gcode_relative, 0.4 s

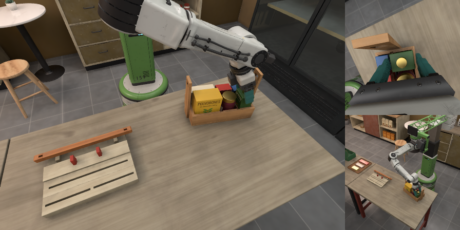R 664 352 106, 2 37 -93, 100 -6 0, 69. Base. Camera 1107 -31 571, -64 15 -75, 23 97 -1

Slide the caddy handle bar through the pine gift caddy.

G91 G1 X-0.2 Y-7.2 Z15.5 A0.0 B0.0 C0.0 S37.5
